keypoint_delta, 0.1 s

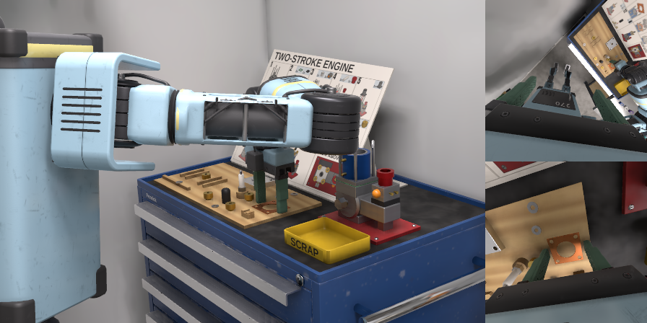R 28 538 1471, -1 100 0, 53 0 -85, 66. L -305 80 1588, 0 100 0, 93 0 -38, 110. Base. Camera 558, -2 29 96, 100 6 0

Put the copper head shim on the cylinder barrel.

R501502500510499483487500518 L501500500 B500500500
